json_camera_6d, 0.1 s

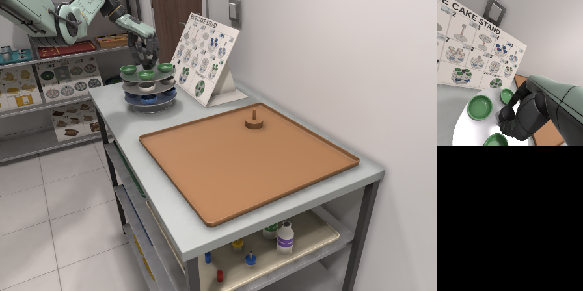R -259 -308 1275, 3 86 52, 100 1 -9, 21, tips 17 28 149, 21 81 150, 8 54 84, -13 50 74. Base. Camera 562, -3 -86 -51
{"arm": {"position": [-0.259, -0.308, 1.275], "rotation": [0.079, -0.517, 0.852, 0.996, 0.012, -0.085], "gripper": 0.021, "thumb": [0.017, 0.028, 0.149], "index": [0.021, 0.081, 0.150], "middle": [0.008, 0.054, 0.084], "ring": [-0.013, 0.050, 0.074]}, "base": [0.000, 0.000, 0.000]}

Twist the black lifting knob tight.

{"arm": {"position": [-0.259, -0.308, 1.275], "rotation": [0.080, -0.517, 0.852, 0.996, 0.014, -0.085], "gripper": 0.025, "thumb": [0.019, 0.024, 0.149], "index": [0.020, 0.085, 0.150], "middle": [0.008, 0.054, 0.084], "ring": [-0.013, 0.050, 0.074]}, "base": [0.000, 0.000, 0.000]}
